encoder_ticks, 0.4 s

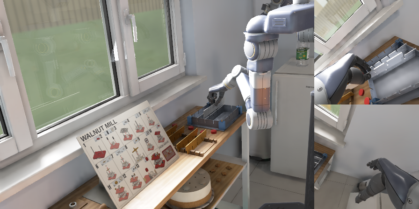R joints 74 84 -49 100 77 -96 18, 460 -374 422, 0 0 -100, 100 0 0, 96, tips 15 -12 123, 21 106 124, 4 106 125, -13 107 122, -28 104 102. L joints -20 4 -19 109 -36 -80 49, 445 66 128, 19 5 -98, -95 -23 -20, 0, tips 15 -40 125, 24 -54 125, 6 -54 125, -10 -43 56, -22 -42 51. Torso joints 616. Base. Camera -590 1290 706, 74 -59 -33, -65 -75 -10
2894,3009,1485,3189,2925,954,2257,96,15,-12,123,21,106,124,4,106,125,-13,107,122,-28,104,102,1822,2089,1833,3288,1638,1133,2600,0,15,-40,125,24,-54,125,6,-54,125,-10,-43,56,-22,-42,51,616,0,0,2048

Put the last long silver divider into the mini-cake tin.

2895,3009,1486,3191,2926,953,2259,96,15,-12,123,21,106,124,4,106,125,-13,107,122,-28,104,102,1750,2189,1788,3143,1639,1090,2725,0,16,-51,121,23,-50,124,5,-50,123,-10,-42,56,-22,-42,51,616,0,0,2048
